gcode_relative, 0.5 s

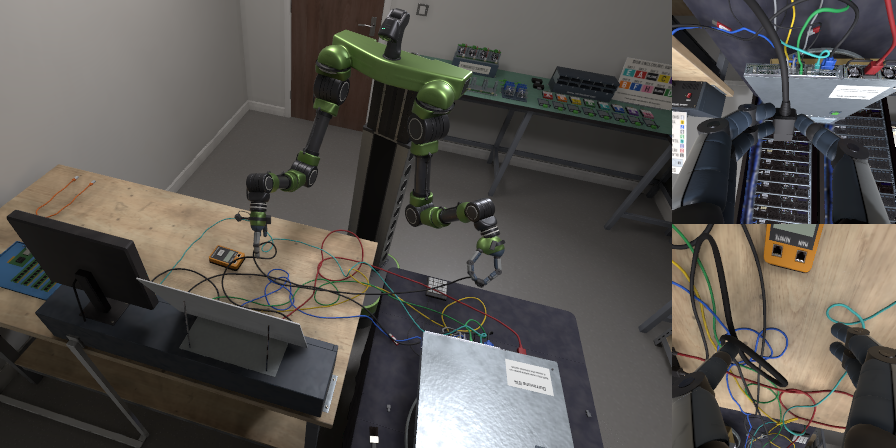R 675 -103 995, 9 8 -99, -82 -55 -12, 101, tips 0 -60 145, 12 59 146, -12 59 147. L 390 637 1090, 73 17 -66, -23 97 -1, 19, tips 0 19 145, 12 -18 145, -12 -17 146. Base. Camera 1375 619 2107, -62 -35 -70, -57 82 8

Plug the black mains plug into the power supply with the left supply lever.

T1 G91 G1 X38.5 Y-76.5 Z-9.3 A-2.3 B2.8 C-9.2 S102.2
T1 M100 (thumb) 0.0 -0.6 1.2
T2 G91 G1 X0.0 Y0.0 Z0.0 A0.0 B0.0 C0.0 S4.4
T2 M100 (thumb) 0.0 -1.5 -1.5
T2 M100 (index) 0.0 1.5 -1.0
T2 M100 (middle) 0.0 1.0 -1.0
